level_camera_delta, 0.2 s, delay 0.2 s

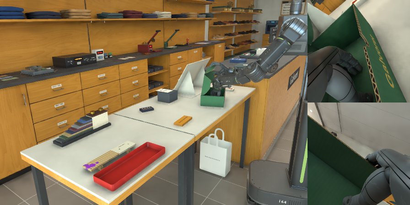R 427 345 1818, -93 34 14, -33 -94 5, 56, tips 13 7 104, 18 75 105, 3 76 104, -10 75 101, -23 78 90. L 452 558 1748, 0 100 1, -6 1 -100, 44, tips 11 -10 104, 18 -66 105, 4 -67 105, -11 -68 102, -23 -70 92. Base. Camera 1372, -1 31 95, 100 3 0

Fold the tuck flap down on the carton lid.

R503511500500500498497t500500500i500497500m500497501r499498501l500495501 L501510499501500500498t501498501i500499501r500499500 B500500500
